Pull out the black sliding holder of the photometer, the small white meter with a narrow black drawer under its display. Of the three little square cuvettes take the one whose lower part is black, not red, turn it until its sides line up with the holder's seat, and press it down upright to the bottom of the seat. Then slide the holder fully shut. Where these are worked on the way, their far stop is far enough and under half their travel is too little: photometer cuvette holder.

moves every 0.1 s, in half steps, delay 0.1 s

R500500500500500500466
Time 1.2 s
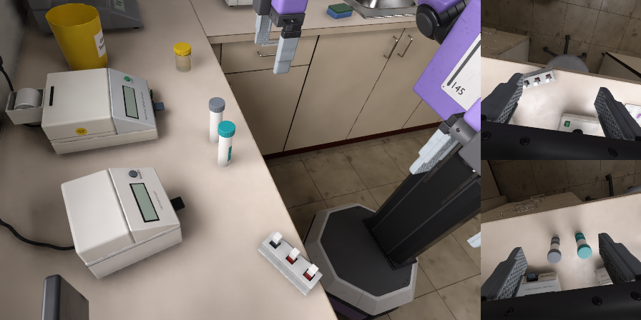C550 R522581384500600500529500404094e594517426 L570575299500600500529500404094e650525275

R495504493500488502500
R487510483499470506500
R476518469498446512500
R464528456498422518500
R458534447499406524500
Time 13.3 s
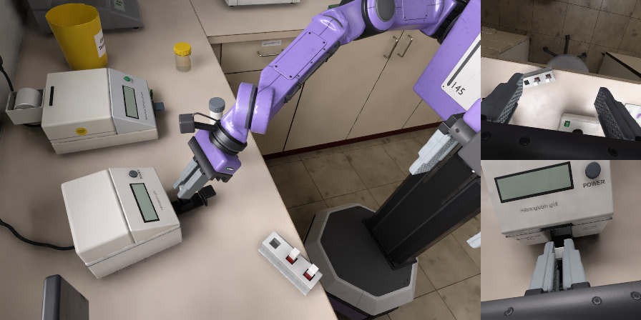C550 R481628333443577470453500588011e571566407 L569575299500600500529500404094e650525275

R500520500
R500514500
hold
hold
hold
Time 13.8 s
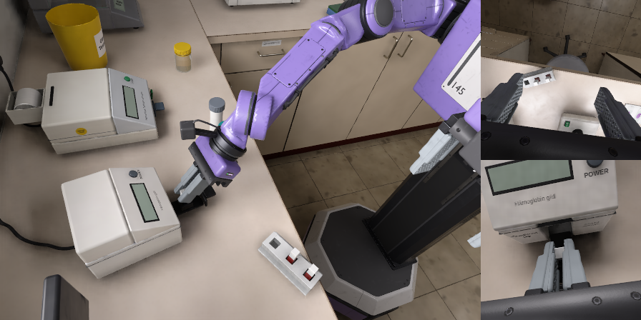C550 R481631333443576470453500588011e571568406 L570575299500600500529500404094e650525275

hold
R500504500500500500516
hold
hold
hold
R509494506
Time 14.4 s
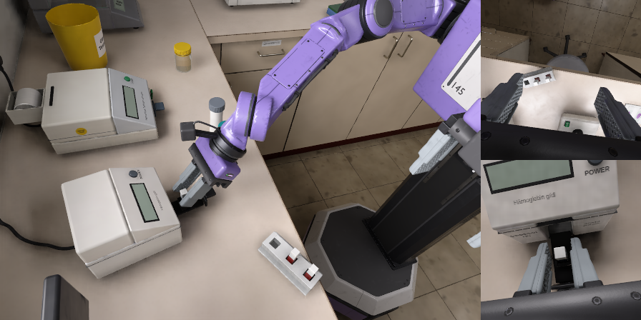C550 R481631333443576470453500588027e571569406 L569575299500600500529500404094e650525275

R527488516e492450529
R542486525
R551488529
R544492525500500498500
R527498516
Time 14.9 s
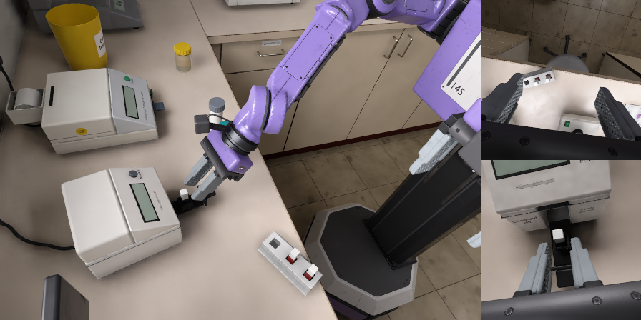C550 R488629336443576469453500588027e570559411 L570575299500600500529500404094e650525275

R513500509
hold
hold
R500500500
R504500501500500500516
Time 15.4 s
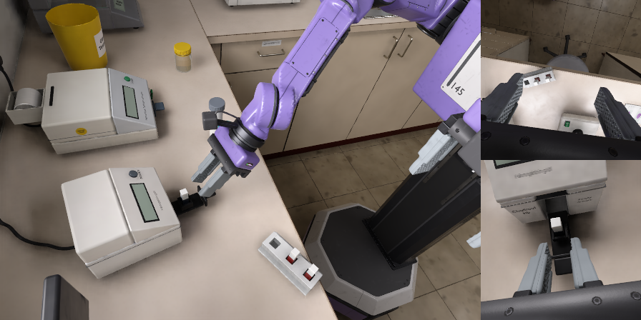C550 R490629338443577470453500588027e571554413 L569575299500600500529500404094e650525275

R517508507
R531516516
R533528519
R527536516
R516542509
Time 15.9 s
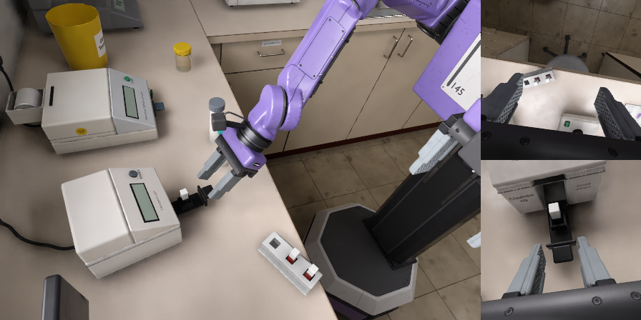C550 R495632340443576470453500588043e572550413 L570575299500600500529500404094e650525275

R507540504
R502528500
R500514500
hold
hold
